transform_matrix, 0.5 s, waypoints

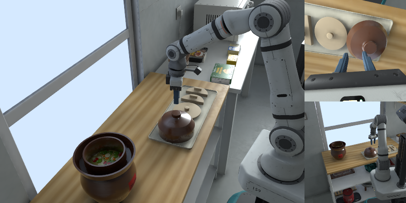R 48 -468 148, 1 0 -100, 89 46 1, 36. Base. Camera 897 76 819, -65 -52 -56, -60 80 -5
matrix: -0.463 0.886 0.007 0.048 0.886 0.463 0.001 -0.468 -0.002 0.007 -1.000 0.148; gripper: 0.036
base: 0.000 0.000 0.000

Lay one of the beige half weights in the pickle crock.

matrix: -0.230 0.973 0.004 -0.148 0.973 0.230 0.001 -0.500 0.000 0.004 -1.000 0.100
